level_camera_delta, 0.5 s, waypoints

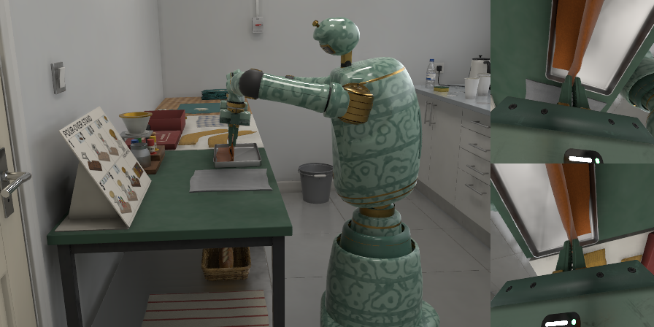R -67 401 2069, -13 99 -1, -99 -13 -7, 4. L -58 405 1848, -13 99 -1, 99 13 6, 4. Base. Camera 492, -1 25 97, 100 2 0

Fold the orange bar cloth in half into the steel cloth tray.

R558546502498500520498 L556546502499500520496 B500500500
